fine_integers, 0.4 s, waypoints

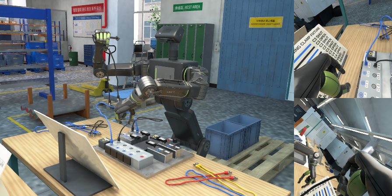R 493 -67 542, 39 59 -70, 27 65 71, 0, tips 17 34 107, 19 50 108, 7 45 63, -10 43 56, -22 42 51. L 605 220 230, -23 -19 -95, -64 77 0, 15, tips 15 -26 124, 15 -68 126, 6 -43 74, -10 -40 66, -21 -39 60. Base. Camera 1358 1113 612, -69 -69 -23, -71 70 3
49331,-6747,54200,5985,26026,10486,0,1716,3421,10711,1929,4976,10848,653,4461,6268,-1013,4278,5573,-2187,4206,5085,60517,22042,22950,9735,-26792,1426,1459,1518,-2601,12420,1510,-6782,12555,638,-4338,7391,-974,-4008,6581,-2112,-3901,5979,0,0,0

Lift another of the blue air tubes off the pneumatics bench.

49397,-6647,54184,5992,25998,10494,0,1820,4144,10367,2131,4166,10281,650,4466,6314,-1018,4272,5573,-2110,4091,5238,60470,21956,22990,9732,-26789,1440,1470,1504,-2632,12489,1490,-6759,12552,629,-4418,7410,-982,-4027,6520,-2087,-3899,5975,79,-77,-1
